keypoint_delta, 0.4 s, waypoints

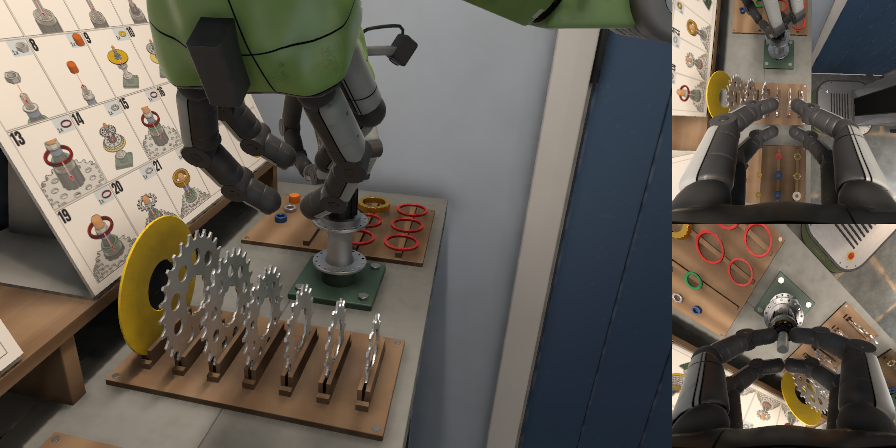R -7 180 512, 0 100 1, 44 1 -90, 11, tips 18 -14 130, 18 13 130, -18 8 128, -18 -8 128. L -23 110 320, 13 85 52, 97 0 -24, 12, tips 18 14 147, 18 -14 146, -18 -14 146, -18 14 146. Base. Camera 300, 1 41 91, 100 -2 0

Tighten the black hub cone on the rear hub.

R500501517524500489479500508t500503499i500493497m500499499r500501499 L500500500t500500500i500500500m500500500r500500500 B500500500
